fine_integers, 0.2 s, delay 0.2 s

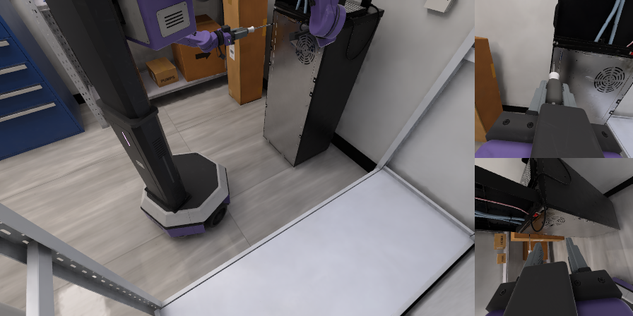R 440 -444 981, 80 32 -50, -21 -64 -74, 47. L 592 0 855, 92 -38 0, -38 -92 -4, 29. Base. Camera -403 -727 1312, 51 41 -76, 60 -80 -3
44011,-44410,98129,-21601,7271,-10027,4696,59206,-6,85512,20174,-4492,20289,2932,0,0,0

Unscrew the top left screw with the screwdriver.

44036,-44424,98110,-21601,7273,-10023,4697,59636,-136,85562,20047,-3318,19575,1972,7,0,2
